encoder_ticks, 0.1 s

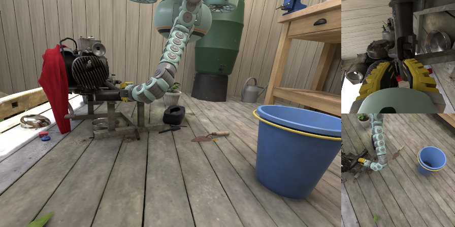R joints 95 6 -25 -1 55 38 -132, 316 -280 242, -82 -56 -14, 11 9 -99, 22. Torso joints 62. Camera 1155 -158 403, -95 12 -29, 9 99 9
3131,2119,1762,2039,2673,2480,543,22,62

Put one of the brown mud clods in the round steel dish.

3168,2112,1753,2035,2632,2482,537,20,39
